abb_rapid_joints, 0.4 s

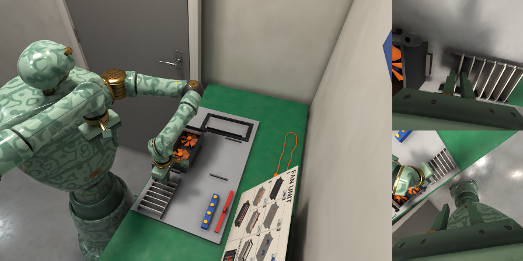R joints 132 9 -86 108 -91 107 -111, 312 30 293, 0 1 -100, -4 -100 -1, 40. L joints 93 44 -98 121 -130 98 66, 407 165 38, 0 0 -100, 32 -95 0, 13. Torso joints 294. Camera 887 -198 918, -46 53 -71, 76 65 -1
T_ROB_R: MoveAbsJ [131.6,8.7,-85.6,108.3,-90.8,106.6,-110.9], vmax, fine, tool0;
T_ROB_R: g_MoveTo 39.9;
T_ROB_L: MoveAbsJ [92.8,43.8,-97.9,120.6,-130.0,98.3,66.4], vmax, fine, tool0;
T_ROB_L: g_MoveTo 13.4;
Set_torso [294.2];

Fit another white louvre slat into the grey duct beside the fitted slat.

T_ROB_L: MoveAbsJ [93.0,43.8,-97.8,120.5,-129.8,98.5,66.2], vmax, fine, tool0;
T_ROB_L: g_MoveTo 0.4;
